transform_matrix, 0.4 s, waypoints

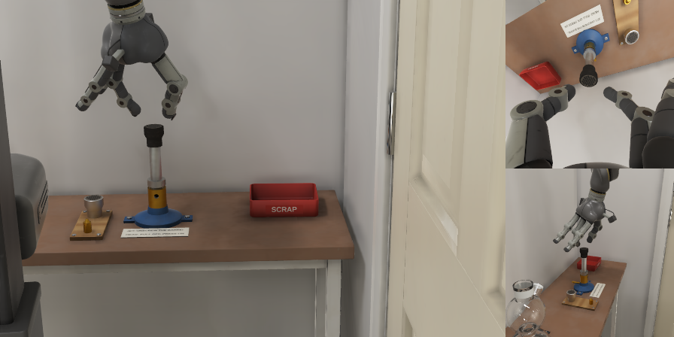R 501 -252 221, 28 -16 -95, 50 87 0, 47, tips 0 -36 176, 30 123 159, 0 34 178, -30 122 159. Camera -972 -257 570, 95 -11 -31, -12 -99 -1
matrix: -0.821 0.497 0.280 0.501 0.471 0.868 -0.160 -0.252 -0.323 0.000 -0.947 0.221; gripper: 0.047; thumb: 0.000 -0.036 0.176; index: 0.030 0.123 0.159; middle: 0.000 0.034 0.178; ring: -0.030 0.122 0.159

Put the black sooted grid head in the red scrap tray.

matrix: -0.818 0.504 0.279 0.500 0.477 0.864 -0.163 -0.254 -0.323 0.000 -0.946 0.186; index: 0.030 0.126 0.156; ring: -0.030 0.126 0.156
